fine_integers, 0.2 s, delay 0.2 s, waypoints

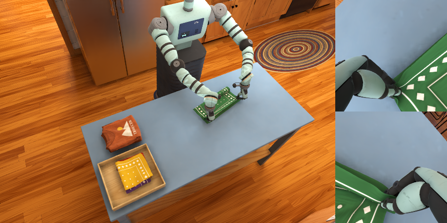R 632 -125 875, -44 4 -90, 90 -8 -44, 0, tips 13 35 105, 20 41 105, 5 41 106. L 568 162 862, -41 -14 -90, -85 -29 43, 0, tips 14 -37 105, 14 -45 106, 4 -37 105. Base. Camera 1230 -733 2098, -50 26 -82, 42 91 3
63166,-12496,87459,-20500,-18693,4283,0,1315,3477,10477,1996,4101,10523,494,4055,10642,56843,16165,86160,22412,-15983,-3664,0,1352,-3675,10519,1417,-4464,10593,357,-3726,10482,0,0,0

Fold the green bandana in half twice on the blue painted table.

62901,-12593,87859,-20405,-18942,4205,0,1428,5220,9709,1618,2991,10020,427,3241,10189,56396,16152,86760,22274,-16071,-3676,27,1486,-5493,9733,1637,-2934,9984,359,-3299,10225,-47,-3,5
